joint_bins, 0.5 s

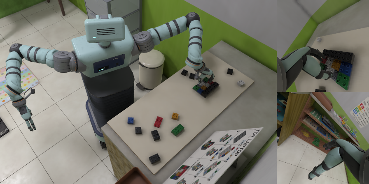R joints -56 50 66 134 107 -63 11, 264 -498 823, 0 0 -100, 100 0 0, 81, tips 13 -10 103, 18 89 104, 3 90 105. L joints 117 114 -101 126 -152 116 -106, 439 480 885, 1 1 -100, -23 -97 -1, 46, tips 13 -10 105, 20 -69 105, 5 -69 105. Torso joints 111. Base. Camera 1049 -216 1892, -55 24 -80, 41 91 0

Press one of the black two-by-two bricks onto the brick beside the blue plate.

128 128 128 128 128 128 128 255 128 128 128 128 128 128 128 128 128 121 128 136 140 118 191 161 146 128 128 128 128 128 128 128 128 128 128 128 128 128
